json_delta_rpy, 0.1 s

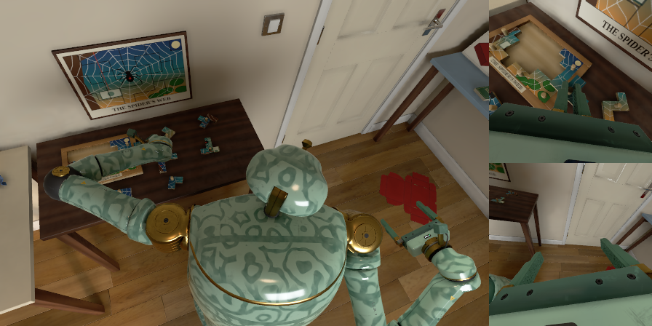R 179 -445 250, 89 17 -43, 36 -85 40, 110. L 492 443 91, 46 58 -67, 78 -62 0, 10. Base. Camera -129 121 1035, 51 -9 -85, -1 -100 9

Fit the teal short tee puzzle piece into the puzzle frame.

{"left": {"position": {"x": -0.9, "y": 17.2, "z": -4.3}, "grip": 0.00}}
